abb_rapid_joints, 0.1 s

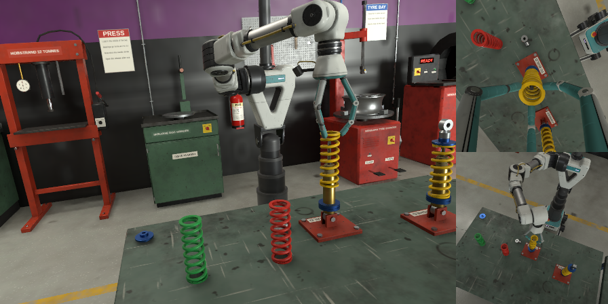R joints 109 24 -94 58 -80 98 95, 671 -105 292, 1 1 -100, -50 87 0, 46, tips 0 -29 199, 25 15 199, -26 14 199. Torso joints 304. Base. Camera 1388 -584 470, -94 24 -25, 27 96 -8
MoveAbsJ [109.4,24.1,-94.2,58.2,-79.5,98.3,94.7], vmax, fine, tool0;
g_MoveTo 45.7;
Set_thumb [0.0,-29.0,198.7];
Set_index [24.7,15.3,198.9];
Set_middle [-26.2,13.9,199.2];
Set_torso [304.5];
Set_base [0.0,0.0,0.0];

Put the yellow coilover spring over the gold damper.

MoveAbsJ [106.6,25.1,-94.8,60.6,-80.7,95.3,95.7], vmax, fine, tool0;
g_MoveTo 30.9;
Set_thumb [0.0,-15.4,195.4];
Set_index [5.7,4.0,192.4];
Set_middle [-6.4,3.0,193.2];
Set_base [-0.1,-0.1,0.0];
